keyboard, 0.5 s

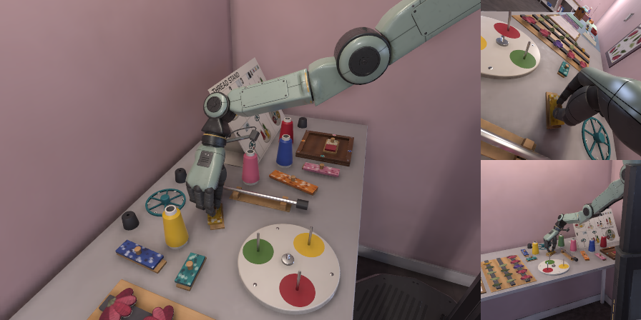R -85 508 548, 1 100 0, -37 0 -93, 1, tips 20 42 148, 21 71 150, 8 53 84, -14 49 74. Base. Camera 1363, -2 55 84, 100 3 0

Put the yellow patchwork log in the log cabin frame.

> d9 r45 w4 e3 x1 thumb -1 0 1 middle 0 0 -3 ring 0 1 -3
